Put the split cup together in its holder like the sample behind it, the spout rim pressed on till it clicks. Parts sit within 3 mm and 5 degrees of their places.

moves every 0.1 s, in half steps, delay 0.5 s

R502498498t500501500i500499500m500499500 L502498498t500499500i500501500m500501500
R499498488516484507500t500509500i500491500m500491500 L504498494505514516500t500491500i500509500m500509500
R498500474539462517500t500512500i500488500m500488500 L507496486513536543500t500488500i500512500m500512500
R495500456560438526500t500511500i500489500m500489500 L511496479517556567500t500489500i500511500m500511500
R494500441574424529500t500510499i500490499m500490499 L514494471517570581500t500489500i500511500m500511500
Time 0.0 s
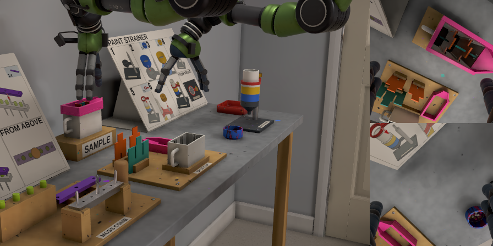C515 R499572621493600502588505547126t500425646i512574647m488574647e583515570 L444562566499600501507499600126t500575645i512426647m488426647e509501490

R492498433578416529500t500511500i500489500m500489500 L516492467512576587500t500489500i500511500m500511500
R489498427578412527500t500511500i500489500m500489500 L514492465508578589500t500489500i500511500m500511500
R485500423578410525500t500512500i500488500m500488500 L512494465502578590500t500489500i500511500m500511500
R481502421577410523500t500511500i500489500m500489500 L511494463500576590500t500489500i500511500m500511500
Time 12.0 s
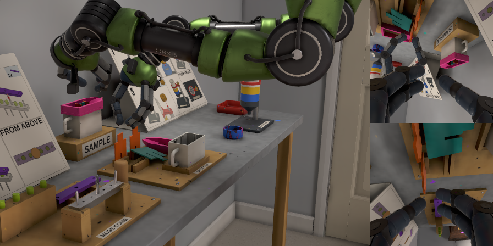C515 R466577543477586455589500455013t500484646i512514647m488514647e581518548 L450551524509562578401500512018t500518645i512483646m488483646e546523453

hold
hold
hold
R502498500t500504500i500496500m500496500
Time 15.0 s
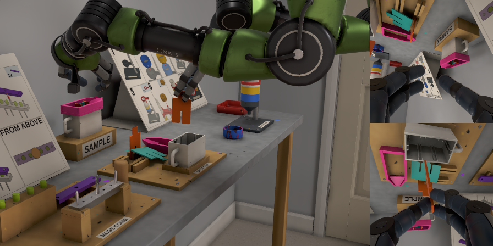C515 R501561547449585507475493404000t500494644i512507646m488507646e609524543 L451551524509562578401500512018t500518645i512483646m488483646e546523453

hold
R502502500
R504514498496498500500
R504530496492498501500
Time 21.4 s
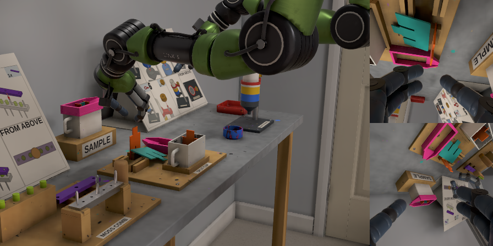C515 R499554599445567450533462413074t500454646i512545647m488545647e600522555 L468573553526579556407504538022t500520645i512481646m488481646e539522462

R457574371543556459500 L472452444
R467570402548554471500
R479564432543546481500
R489560461531532490500 L502496498
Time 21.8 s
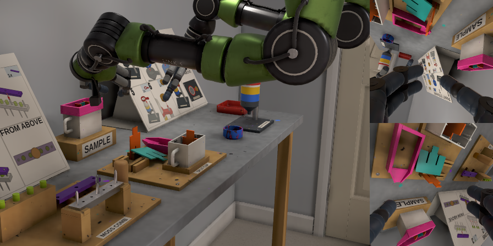C515 R490566573459576450507449415093t500444646i512555647m488555647e593521552 L459555535519550585402514513022t500520645i512481646m488481646e546523453

R497554482518518495500 L504498500
R503540492
hold
hold
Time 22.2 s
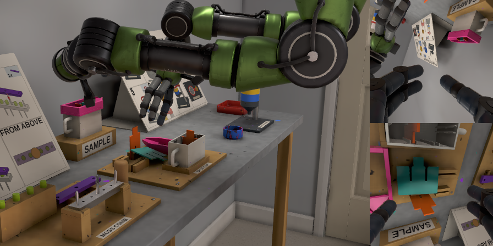C515 R482579552469592475473466410093t500444646i512555647m488555647e581518546 L453544523510526596403525503022t500520645i512481646m488481646e549524451

hold
hold
hold
hold
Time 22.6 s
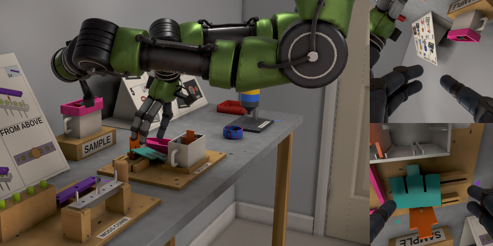C515 R481587548471595492460480411093t500444646i512555647m488555647e575516542 L452544523509525596403525503022t500520645i512481646m488481646e549524451

R502498502 L504498502
R504498504
hold
L504498502
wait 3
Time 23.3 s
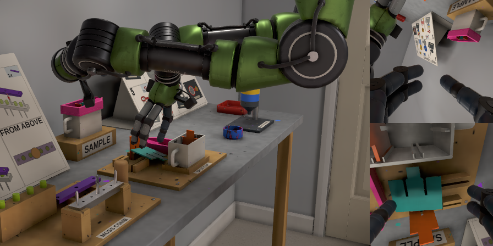C515 R481589548471595492459481411093t500444646i512555647m488555647e575516541 L452544523509525596403525503022t500520645i512481646m488481646e549524451

R502514500
R502530502
R502538502498502500500
R504534502
R504522504
R506514506
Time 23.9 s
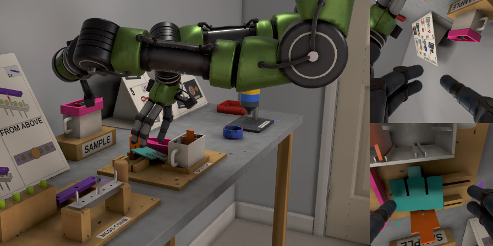C515 R481589548471595492459481411093t500444646i512555647m488555647e575516542 L453544523509525596403525503022t500520645i512481646m488481646e549524451

R509506513
R513502519
R514500523
R514500525
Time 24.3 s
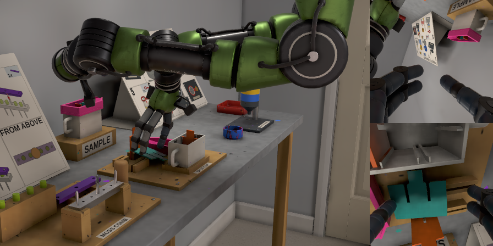C515 R481593548471595492459480411093t500444646i512555647m488555647e574515542 L453544523509525596403525503022t500520645i512481646m488481646e549524451

R509500521
R503500516
R487500511
R473500510
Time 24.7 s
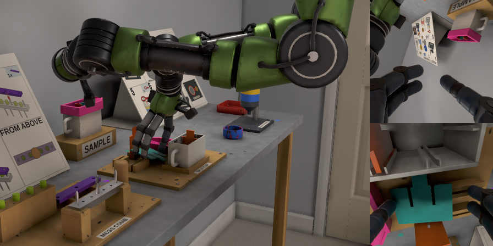C515 R482595550471595492459480411093t500444646i512555647m488555647e574515542 L453544523509525596403525503022t500520645i512481646m488481646e549524451

R468504506
R470508504
R482512501
R490510501
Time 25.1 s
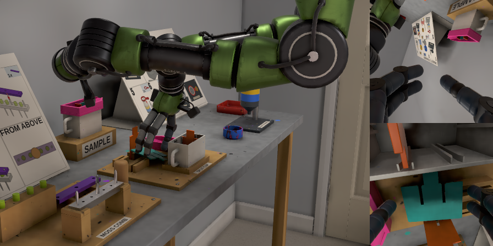C515 R483596553471595492459480411093t500444646i512555647m488555647e575516543 L453544523509525596403525503022t500520645i512481646m488481646e549524451

hold
hold
hold
hold
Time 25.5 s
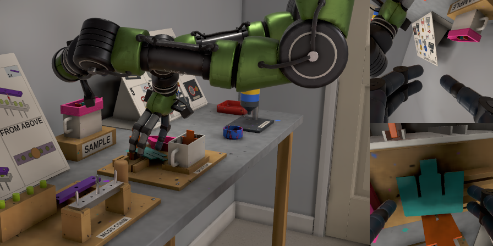C515 R478596554471595492459480411093t500444646i512555647m488555647e570513544 L453544523509525596403525503022t500520645i512481646m488481646e549524451

Rt500504500i500496500m500496500
Rt500505500m500495500
Ri500496500m500495500
Rt500506500i500495500m500495500
